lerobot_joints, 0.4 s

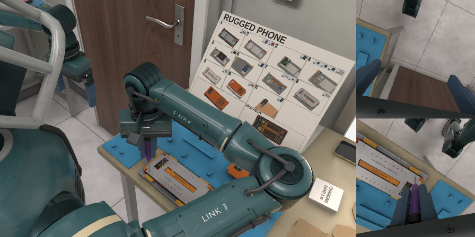R joints 97 23 -79 119 -78 98 -129, 322 -37 945, 0 0 -100, -73 69 0, 14. L joints 132 63 -108 132 117 -93 77, 305 231 982, 0 1 -100, -18 98 1, 110. Torso joints 291. Base. Camera 15 -400 1495, 55 49 -68, 68 -73 3
{"right_j1.pos": 97.0, "right_j2.pos": 23.2, "right_j3.pos": -79.5, "right_j4.pos": 119.0, "right_j5.pos": -78.0, "right_j6.pos": 98.4, "right_j7.pos": -129.3, "right_grip.pos": 12, "left_j1.pos": 132.3, "left_j2.pos": 63.2, "left_j3.pos": -108.2, "left_j4.pos": 132.2, "left_j5.pos": 116.7, "left_j6.pos": -93.2, "left_j7.pos": 77.1, "left_grip.pos": 100, "t1.pos": 291.0, "forward.pos": 0.0, "left.pos": 0.0, "turn_left.pos": 0.0}

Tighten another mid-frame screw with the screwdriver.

{"right_j1.pos": 99.9, "right_j2.pos": 23.7, "right_j3.pos": -82.8, "right_j4.pos": 119.0, "right_j5.pos": -76.6, "right_j6.pos": 95.4, "right_j7.pos": -89.6, "right_grip.pos": 0, "left_j1.pos": 132.3, "left_j2.pos": 63.1, "left_j3.pos": -108.1, "left_j4.pos": 132.1, "left_j5.pos": 116.8, "left_j6.pos": -93.3, "left_j7.pos": 77.1, "left_grip.pos": 100, "t1.pos": 289.9, "forward.pos": -0.1, "left.pos": 0.1, "turn_left.pos": 0.0}
